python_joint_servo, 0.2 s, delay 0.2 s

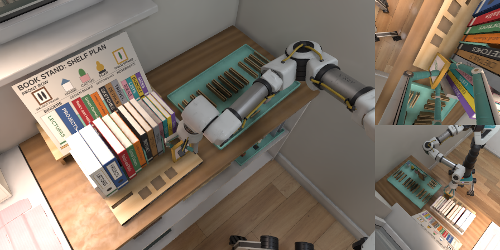R joints 58 60 -71 119 57 -90 97, 550 -326 120, 20 -14 -97, 74 -63 24, 33, tips 0 1 196, 30 17 200, -28 18 200. Torso joints 403. Base. Camera 456 120 1007, 9 -51 -85, -99 -17 0
arm.servo_j([1.018, 1.053, -1.239, 2.075, 1.001, -1.565, 1.689])
arm.gripper.move(0.033)
arm.move_thumb(0.000, 0.001, 0.196)
arm.move_index(0.030, 0.017, 0.200)
arm.move_middle(-0.028, 0.018, 0.200)
torso.move(0.403)
base.move(0.000, 0.000, 0.000)

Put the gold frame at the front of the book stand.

arm.servo_j([1.011, 1.052, -1.242, 2.072, 0.993, -1.558, 1.690])
arm.gripper.move(0.031)
arm.move_thumb(0.000, 0.011, 0.192)
arm.move_index(0.026, 0.008, 0.199)
arm.move_middle(-0.025, 0.009, 0.198)
